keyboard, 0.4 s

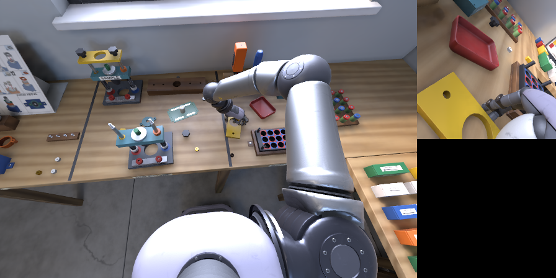R 113 601 392, 0 100 0, 99 0 -13, 58, tips 14 7 105, 20 81 107, 5 74 105, -8 33 54. Base. Head -6 63. Camera 614, 0 89 45, 100 0 0

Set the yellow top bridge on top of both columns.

> a18 r54 s6 q6 x17 thumb 0 1 -1 index -1 -1 -1 middle 0 -4 -1 ring 0 0 -1
